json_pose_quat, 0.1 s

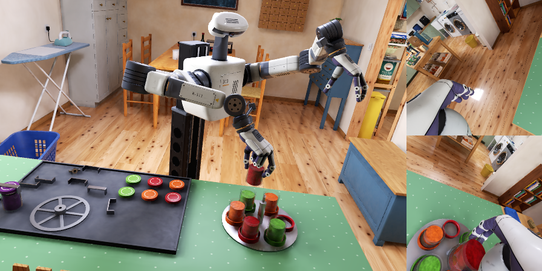R 527 -366 194, -1 -1 -100, 99 15 -2, 48, tips 15 15 124, 24 77 126, 6 77 126, -10 43 56, -22 42 51. L 629 -19 414, 0 0 -100, -100 0 0, 96, tips 15 12 123, 21 -106 124, 4 -106 125, -13 -107 122, -28 -104 102. Base. Camera 920 -1146 684, -57 71 -42, 75 65 9
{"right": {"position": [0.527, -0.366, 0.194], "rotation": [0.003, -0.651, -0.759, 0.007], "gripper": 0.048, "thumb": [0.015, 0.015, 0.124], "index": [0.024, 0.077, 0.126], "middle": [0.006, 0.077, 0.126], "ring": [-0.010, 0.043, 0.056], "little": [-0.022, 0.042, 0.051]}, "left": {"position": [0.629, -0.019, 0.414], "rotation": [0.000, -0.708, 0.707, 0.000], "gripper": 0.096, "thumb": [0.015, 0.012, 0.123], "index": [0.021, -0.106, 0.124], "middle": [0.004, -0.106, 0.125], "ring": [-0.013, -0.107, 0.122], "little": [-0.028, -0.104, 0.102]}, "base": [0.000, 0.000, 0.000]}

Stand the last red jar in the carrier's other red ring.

{"right": {"position": [0.581, -0.344, 0.203], "rotation": [0.001, -0.628, -0.778, 0.000], "gripper": 0.033, "thumb": [0.016, 0.037, 0.120], "index": [0.023, 0.066, 0.124], "middle": [0.006, 0.066, 0.123], "little": [-0.021, 0.042, 0.051]}, "left": {"position": [0.629, -0.019, 0.415]}}
